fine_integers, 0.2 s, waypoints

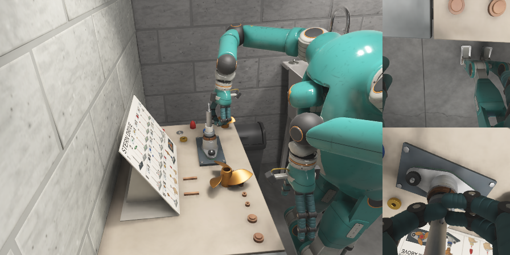R 410 -158 921, 15 1 -99, -43 90 -6, 0, tips 0 -8 129, 12 3 129, -12 5 131. L 276 308 907, 0 0 -100, 0 -100 0, 126, tips 0 75 145, 12 -74 147, -12 -74 147. Base. Camera 535 842 1453, -2 -88 -47, -100 5 -5
40962,-15809,92129,-6655,29217,-409,0,0,-806,12921,1152,332,12932,-1151,541,13079,27623,30750,90666,31384,20,-40,12610,0,7514,14545,1152,-7403,14656,-1151,-7403,14656,0,0,0

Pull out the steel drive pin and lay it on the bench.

40143,-15847,92139,-6770,29085,-300,88,0,-626,12781,1151,265,12888,-1151,188,12910,27619,30742,90670,31424,14,38,12610,0,7514,14545,1152,-7403,14656,-1151,-7403,14656,50,-67,5
